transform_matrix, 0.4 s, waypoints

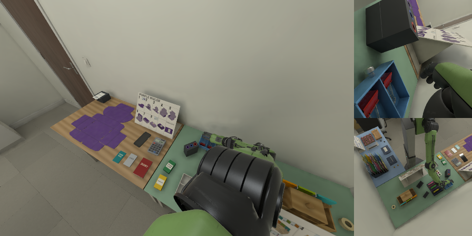R 239 -642 71, 32 -49 -81, 93 35 16, 96, tips 14 -35 109, 21 127 108, 4 127 110, -14 124 108. Base. Head -49 46. Camera 103 -61 864, 46 -52 -72, -75 -66 0
matrix: -0.206 0.925 0.319 0.239 0.802 0.346 -0.487 -0.642 -0.561 0.156 -0.813 0.071; gripper: 0.096; thumb: 0.014 -0.035 0.109; index: 0.021 0.127 0.108; middle: 0.004 0.127 0.110; ring: -0.014 0.124 0.108
base: 0.000 0.000 0.000
head: -0.851 0.800

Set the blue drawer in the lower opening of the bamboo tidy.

matrix: -0.207 0.927 0.312 0.239 0.804 0.343 -0.485 -0.649 -0.557 0.150 -0.817 0.091; thumb: 0.015 -0.027 0.113; index: 0.021 0.125 0.110; ring: -0.012 0.126 0.109
